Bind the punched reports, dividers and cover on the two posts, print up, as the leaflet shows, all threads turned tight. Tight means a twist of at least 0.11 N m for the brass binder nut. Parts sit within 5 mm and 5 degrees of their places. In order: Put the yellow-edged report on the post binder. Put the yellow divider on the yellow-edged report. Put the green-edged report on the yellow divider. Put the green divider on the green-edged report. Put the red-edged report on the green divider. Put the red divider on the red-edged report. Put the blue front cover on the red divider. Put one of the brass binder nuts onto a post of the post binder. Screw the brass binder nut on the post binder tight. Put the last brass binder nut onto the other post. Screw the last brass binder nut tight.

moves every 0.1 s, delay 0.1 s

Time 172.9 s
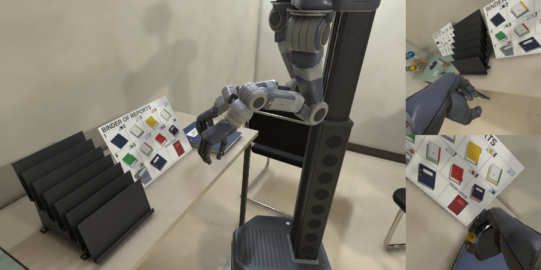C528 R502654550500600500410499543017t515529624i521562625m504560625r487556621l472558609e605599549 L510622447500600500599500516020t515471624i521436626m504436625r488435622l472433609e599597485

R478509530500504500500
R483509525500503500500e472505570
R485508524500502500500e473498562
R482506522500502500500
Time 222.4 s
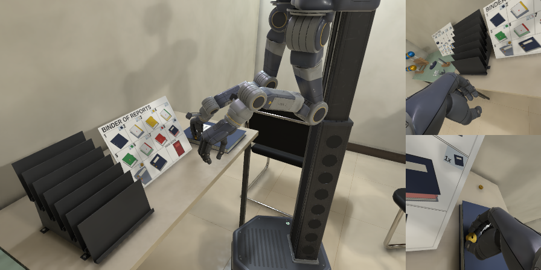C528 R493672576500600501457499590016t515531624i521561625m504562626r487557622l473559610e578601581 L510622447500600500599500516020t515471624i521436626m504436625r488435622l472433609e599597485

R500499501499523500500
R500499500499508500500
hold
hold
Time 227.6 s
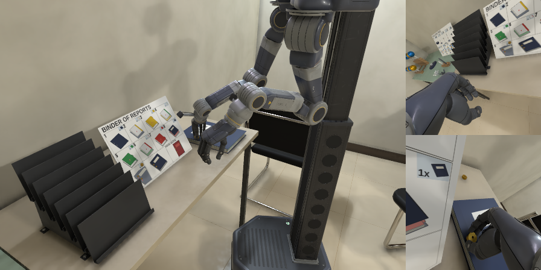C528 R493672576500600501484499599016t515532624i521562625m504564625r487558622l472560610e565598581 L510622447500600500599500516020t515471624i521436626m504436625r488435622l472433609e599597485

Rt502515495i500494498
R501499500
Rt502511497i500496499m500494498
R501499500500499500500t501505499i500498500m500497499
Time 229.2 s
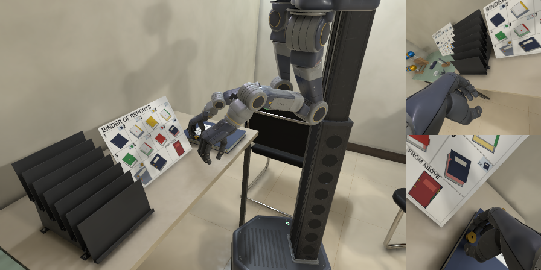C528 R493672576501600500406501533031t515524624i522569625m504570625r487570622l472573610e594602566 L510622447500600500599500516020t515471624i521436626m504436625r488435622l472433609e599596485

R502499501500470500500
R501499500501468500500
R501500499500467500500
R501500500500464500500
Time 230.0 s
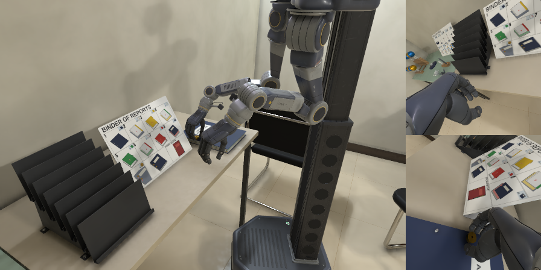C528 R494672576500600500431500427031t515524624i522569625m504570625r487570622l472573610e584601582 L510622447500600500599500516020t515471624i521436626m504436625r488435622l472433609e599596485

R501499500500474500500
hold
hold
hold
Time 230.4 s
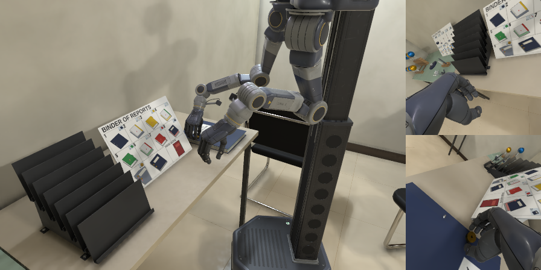C528 R494672576500600500459500409031t515524624i521569625m504570625r487570622l472573610e574597593 L510622447500600500599500516020t515471624i521436626m504436625r488435622l472433609e599596485

hold
hold
hold
R501500499
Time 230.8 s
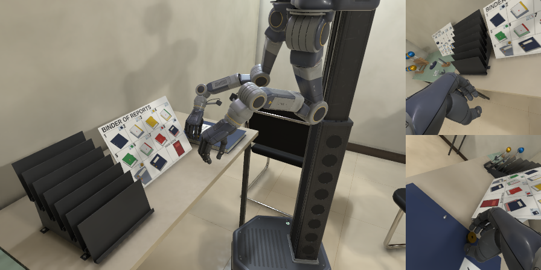C528 R494672576500600500459500409031t515524624i521569625m504570625r487570622l472573610e574597593 L510622447500600500599500516020t515471624i521436626m504436625r488435622l472433609e599596485

hold
hold
hold
R500500501t500502500i500498500m500498500r500497500l500498500
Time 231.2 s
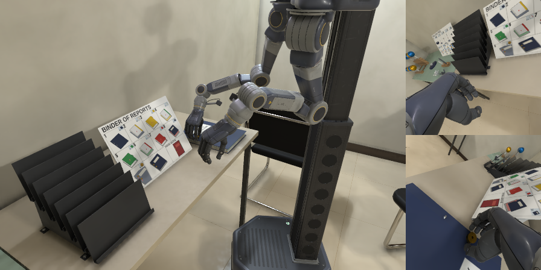C528 R494672576500600500459500409031t515524624i521569625m504570625r487570622l472573610e574597593 L510622447500600500599500516020t515471624i521436626m504436625r488435622l472433609e599596485

Rt500505500i500496500m500496500r500494500l500496500
Ri500496500m500496500l500495500
Rt500504500i500496500m500496500r500494500l500494499
Rt500504500i500496500m500496500r500494500l500494499
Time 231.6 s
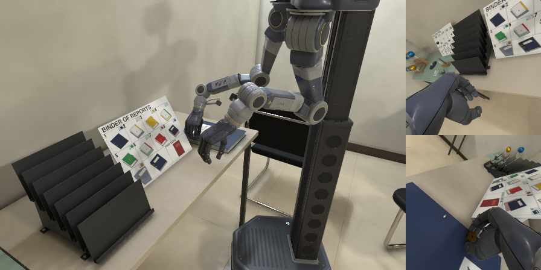C528 R494672576500600500459500409023t515528624i521565625m504566625r487565622l472568610e573597593 L510622447500600500599500516020t515471624i521436626m504436625r488435622l472433609e599596485

Rt500504500i500495500m500496500r500494500l500494500
Rt500499500i499500500m500496500r500494500l500495500
Rt500505499i499497499m500499500r500498500
Rt501516495i499492497m500497498
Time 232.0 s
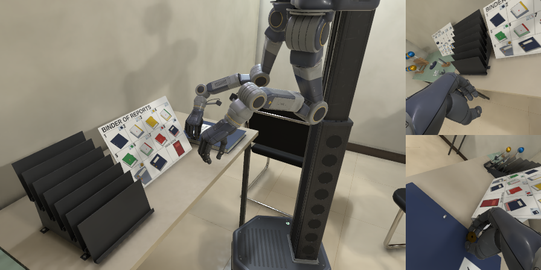C528 R494672576500600500459500409019t515530624i521563625m504563625r487557622l472560609e573597593 L510622447500600500599500516020t515471624i521436626m504436625r488435622l472433609e599596485

Rt503526491i500487496m500495498
Rt502524491m500494497
R500499499500503500500t502523491i499486495m500493497
R500499499500519500500t502523491
R500499499500536500500t502525490i499485495m501492497
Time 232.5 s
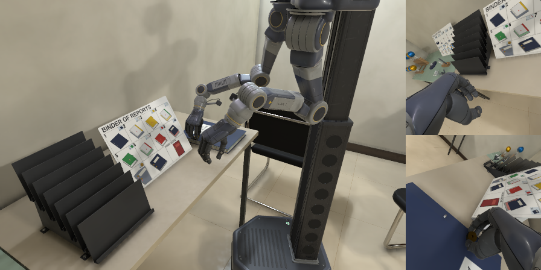C528 R494672577500600500457500410016t516532624i522563625m504563625r487558622l472560609e574597593 L510622447500600500599500516020t515471624i521436626m504436625r488435622l472433609e599596485

R500499499500545500500t503526490i499485495
R499499499501544501500m501491497
R499498500501528501500t505526490
hold
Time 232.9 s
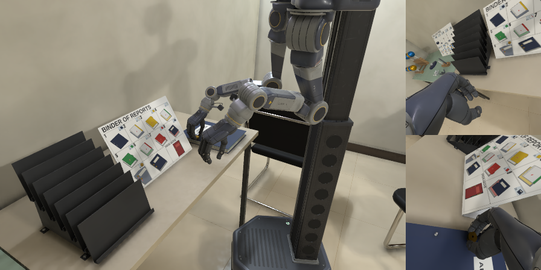C528 R494672576500600500412500453015t512532624i522561625m504564625r487558622l472560609e589602574 L510622447500600500599500516020t515471624i521436626m504436625r488435622l472433609e599596485

Rt508526490
hold
R499499501500503500500
R500499501500518500500
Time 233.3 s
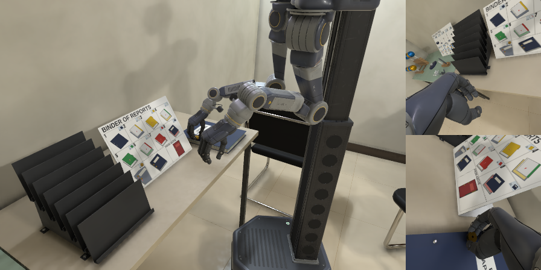C528 R494672576500600500410500456015t513532624i522561625m504564625r487558622l472560609e589602574 L510622447500600500599500516020t515471624i521436626m504436625r488435622l472433609e599596485

R500499500501531500500
R500499500501523501500
hold
R500499501500502500500
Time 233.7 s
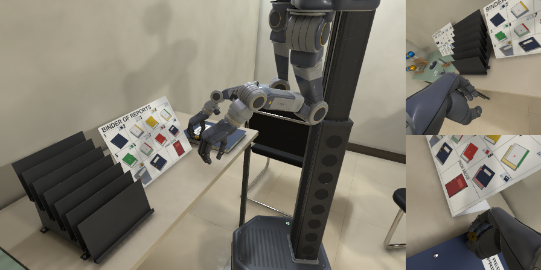C528 R494672576500600500401500486015t513532624i522561625m504564625r487558622l472560609e593603567 L510622447500600500599500516020t515471624i521436626m504436625r488435622l472433609e599596485

hold
hold
R500499501500512500500t508526489
R500499501500525500500
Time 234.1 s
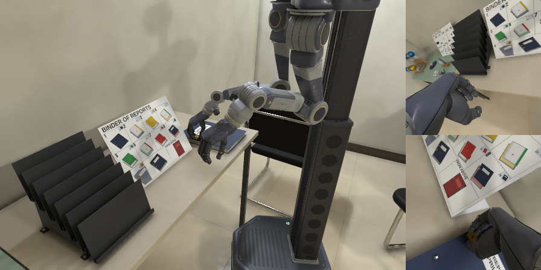C528 R494672576500600500401500489015t514532624i522561625m504563625r487558622l472560609e593602566 L510622447500600500599500516020t515471624i521436626m504436625r488435622l472433609e599596485

R500499501500530500500
R500499500500530500500
R501499500500530500500
R501499501500530500500
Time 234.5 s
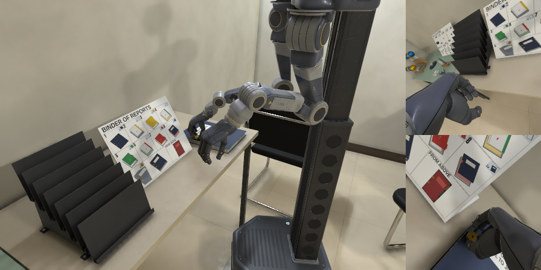C528 R494672576500600500404500526015t515533624i522561625m504564625r487558622l472560609e595602565 L510622447500600500599500516020t515471624i521436626m504436625r488435622l472433609e599596485

R500499502501521500500t507525490m500489495
hold
hold
R501499502
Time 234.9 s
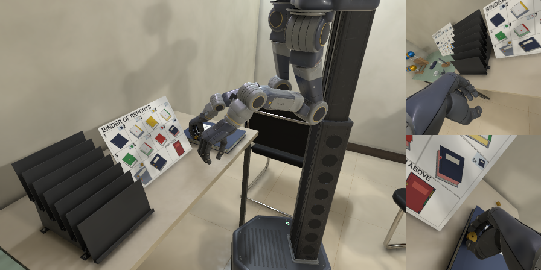C528 R493672576500600501415500553015t514533624i522561625m503563625r487558622l472560609e593603569 L510622447500600500599500516020t515471624i521436626m504436625r488435622l472433609e599596485

R501499502500502500500
R501499502499513500500
R501500502499527500500
R501500502500536500500
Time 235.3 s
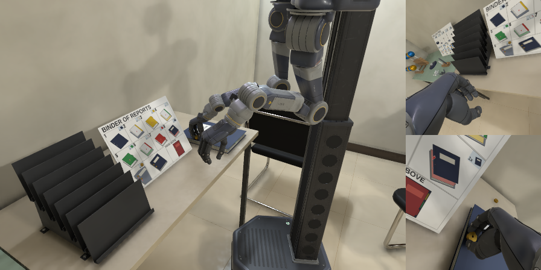C528 R493672576500600500422500563014t514533624i522561625m503563625r487558622l472560609e591603571 L510622447500600500599500516020t515471624i521436626m504436625r488435622l472433609e599596485

R502500502500542500500
R502499502500540500500
R502499501500525499500
R502499500t511525490
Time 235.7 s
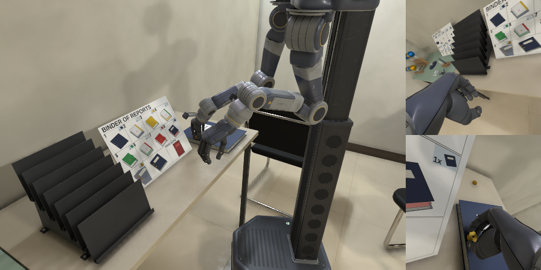C528 R493672576500600501468499595014t511533623i522561625m503564625r487558622l472560609e572600580 L510622447500600500599500516020t515471624i521436626m504436625r488435622l472433609e599596485

hold
hold
R503499501500518500500
R502499500500533500500t513525490
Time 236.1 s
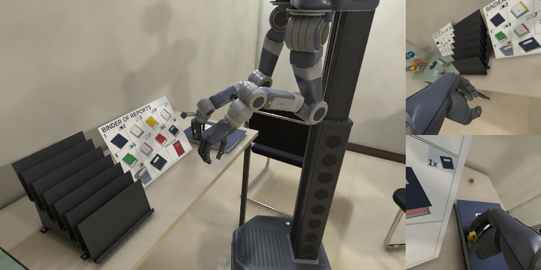C528 R493672576500600500472500596014t512533623i523561625m503564625r487558622l472560609e572600580 L510622447500600500599500516020t515471624i521436626m504436625r488435622l472433609e599596485

R501499499500524500500
R501499498499509499500
Rt502520492i498487495m502485494r500498500l500498500
Rt494514494i499491497m501492498
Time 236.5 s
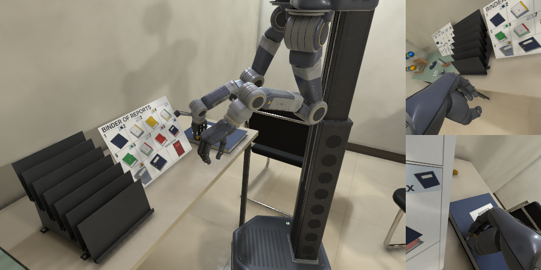C528 R493672576501600500501500600000t526546619i521555623m503561624r487558622l472560609e562597579 L510622447500600500599500516020t515471624i521436626m504436625r488435622l472433609e599596485

R502497499
R501490499500498501500i500489496m500495498r500498500l500498500
R501483499500496500500t494512495i500488496m501494498e507502506
R501484498500492500500t495509496i499489496r500498500l500498500
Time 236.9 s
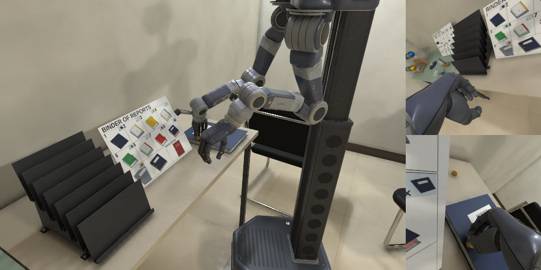C528 R493669576500600500499500600000t522548619i521557624m504556623r487555622l472557609e563597579 L510622447500600500599500516020t515471624i521436626m504436625r488435622l472433609e599596485

R502490499500489500500t496509496i499489496r500502500l501502500
R502495500500486500500t495504499i499492497m500501501r500503500l500503500
R502497500500483500500t495492502i500499499m499506502r500506500l500506500
R502498499500482500500t494485504i501504500m499509502r500506500l500506500
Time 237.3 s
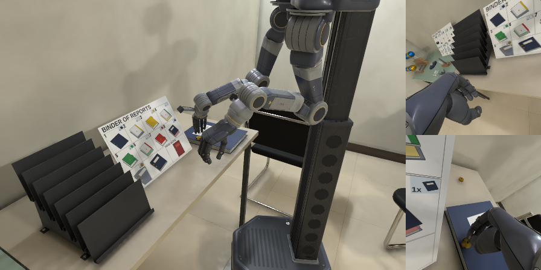C528 R494665576501600500478500597000t520546621i520557625m504555623r487558622l472560609e571600581 L510622447500600500599500516020t515471624i521436626m504436625r488435622l472433609e599596485

R502499498500482500500t495485504i501505501m500507502
R502499498500482501500t498488502i501507501m500506501r500505500l500505500
R502499499500482501500t499493501i500505501m500504501r500504500l500504500
R502499499500482500500t500494500i500505500m500505500r500505500l500505500
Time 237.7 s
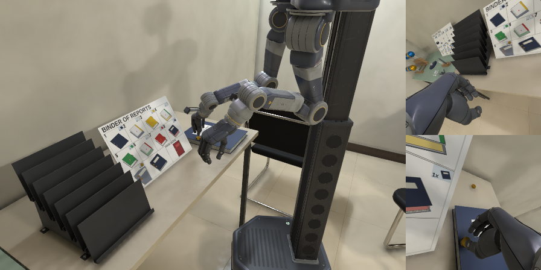C528 R494665575500600500452500588019t515530624i521564625m504564625r487564622l472567609e581602578 L510622447500600500599500516020t515471624i521436626m504436625r488435622l472433609e599596485

R502499499500482500500
R502499499500482500500t500495500i500505500m500505500r500505500l500504500
R502498499500482501500l500503500
R502498499500482501500t500495500i500505500m500505500r500505500l500505500
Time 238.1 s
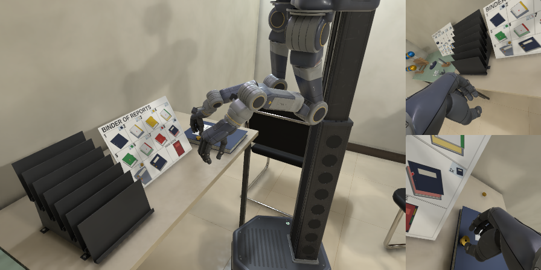C528 R495665575501600500432500574028t515525624i521568625m504569625r487569622l472571609e588603574 L510622447500600500599500516020t515471624i521436626m504436625r488435622l472433609e599596485

R502499499500483500500
R502499500500490500500
hold
R501500500
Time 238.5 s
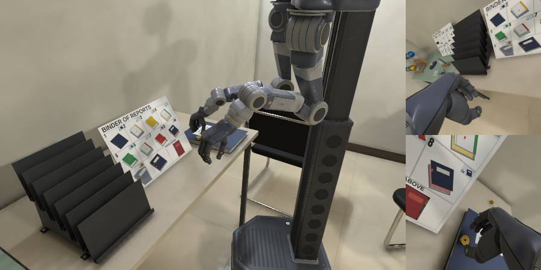C528 R495664575500600500420500559036t515521624i521572625m504572625r487573622l472575609e595603566 L510622447500600500599500516020t515471624i521436626m504436625r488435622l472433609e599596485

hold
R501501499i500499500m500499500r500499500
R501507498
R500514498m500501500r500498500l500498500
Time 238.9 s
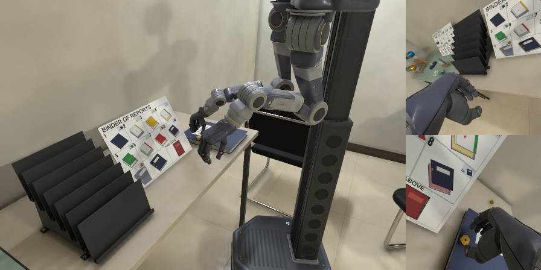C528 R495666574500600500420500560036t515521624i521572625m504572625r487572622l472575609e594603567 L510622447500600500599500516020t515471624i521436626m504436625r488435622l472433609e599596485

R500517499t500506500i500497500m500499500
R501515500t500502500i500499500
R501508500t500507499i500496499m500497500
Rt500499500i500501500m500499500
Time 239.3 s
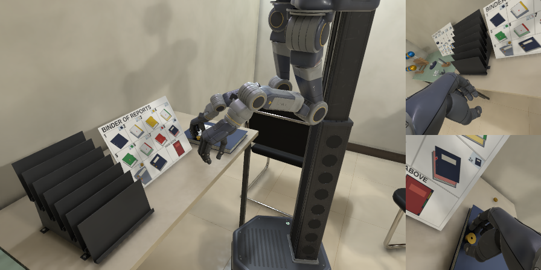C528 R495672574500600500420500560031t515524624i521570625m504571625r487571622l472573609e593603568 L510622447500600500599500516020t515471624i521436626m504436625r488435622l472433609e599596485

Ri500501500
hold
Rt500503500i500496500m500496500r500495500l500496500
R502500500l500495500
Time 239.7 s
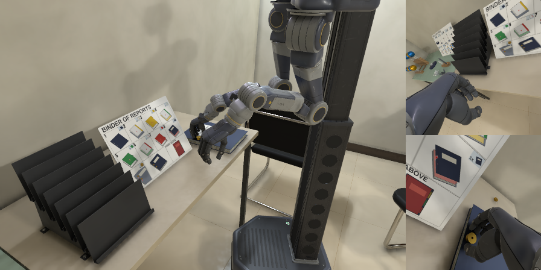C528 R495672574500600500420500560031t515524624i521570625m504570625r487571622l472573609e593603569 L510622447500600500599500516020t515471624i521436626m504436625r488435622l472433609e599596485

R503500500t500504500i500496500m500495500r500494500l500495500
Rt500503500i500496500m500495500r500494500l500495500
Rt500503500i500496500m500495500r500494500l500495500
Rt500503500i500496500m500495500r500494500l500495500
